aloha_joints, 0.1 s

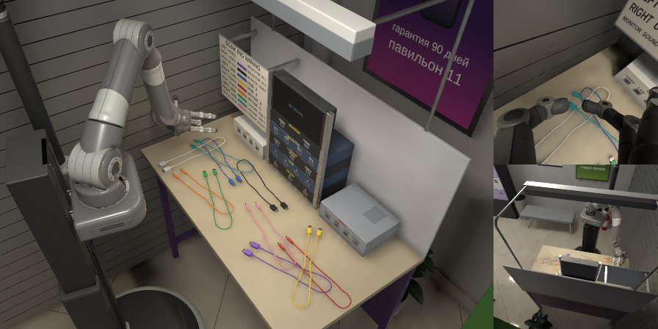R joints -53 49 2 118 12 -35 84, 429 521 141, 40 56 -72, 88 -45 14, 20, tips 0 -23 158, 30 125 157, 0 20 160, -30 125 157. Torso joints 953. Camera 146 -994 1338, 25 68 -69, 94 -35 0
[-0.919, 0.851, 0.043, 2.054, 0.205, -0.610, 1.460, 0.13, 0.000, -0.023, 0.158, 0.030, 0.125, 0.157, 0.000, 0.020, 0.160, -0.030, 0.125, 0.157, 0.953]

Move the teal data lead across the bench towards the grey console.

[-0.935, 0.862, 0.033, 2.061, 0.228, -0.658, 1.525, 0.13, 0.000, -0.023, 0.158, 0.030, 0.125, 0.157, 0.000, 0.020, 0.160, -0.030, 0.125, 0.157, 0.952]
